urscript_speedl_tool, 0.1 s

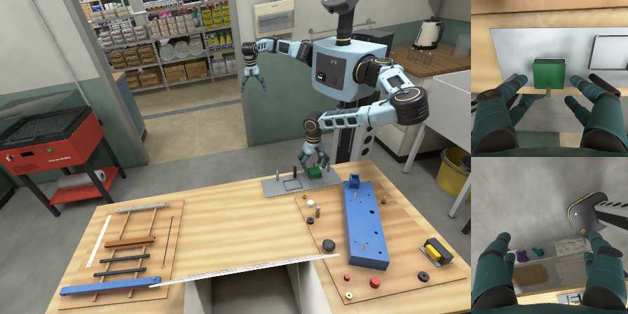R 32 531 1365, 0 100 0, 99 0 -12, 112, tips 19 -66 131, 19 66 131, -19 66 131, -19 -66 131. L 248 712 829, 3 100 -1, -99 3 -10, 63, tips 19 38 131, 19 -41 131, -19 -33 131, -19 33 130. Base. Camera 770, -9 60 80, 99 14 0

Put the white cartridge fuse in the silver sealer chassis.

speedl(in_tool([0.000, 0.000, 0.000, 0.00, 0.00, 0.00]), a=5) # right
rq_move(0) # right
set_thumb([0.000, 0.000, 0.000]) # right
set_index([0.000, 0.000, 0.000]) # right
set_middle([0.000, 0.000, 0.000]) # right
set_ring([0.000, 0.000, 0.000]) # right
speedl(in_tool([-0.002, -0.002, -0.070, 0.00, 0.00, 0.00]), a=5) # left
rq_move(121) # left
set_thumb([0.000, 0.000, 0.000]) # left
set_index([0.000, 0.000, 0.000]) # left
set_middle([0.000, 0.000, 0.000]) # left
set_ring([0.000, 0.000, 0.000]) # left
set_base([0.000, 0.000, 0.00])
